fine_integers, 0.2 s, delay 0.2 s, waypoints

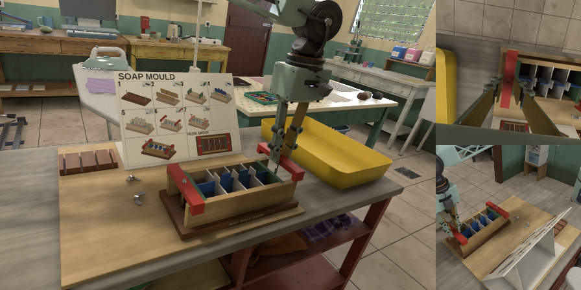R 1066 -297 150, 0 0 -100, -100 -1 0, 27. Camera 562 -785 484, 46 77 -45, 88 -46 13
106566,-29679,15027,22324,-22057,43,2716

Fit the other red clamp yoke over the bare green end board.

106552,-29700,14201,22319,-22057,36,1939
